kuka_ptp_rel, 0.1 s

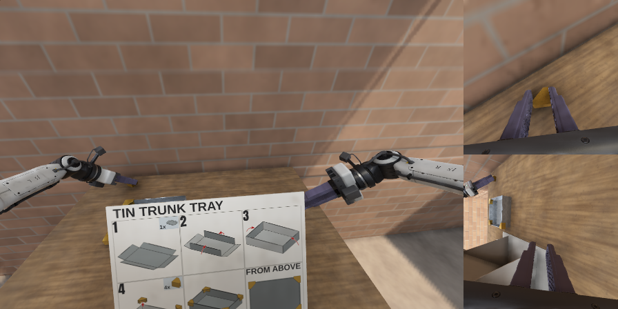R joints 96 39 -122 63 -15 69 -12, 541 -148 114, -12 78 -62, 10 -61 -79, 20. L joints 66 62 -78 48 -67 41 -40, 639 566 26, 63 -13 -77, -19 -98 0, 31. Torso joints 380. Base. Camera 158 14 530, 83 13 -54, 16 -99 0

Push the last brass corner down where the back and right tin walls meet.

L: PTP_REL {A1 2.48, A2 1.46, A3 -0.46, A4 2.35, A5 -2.07, A6 1.67, A7 2.75}
L: GRIP(0.0)
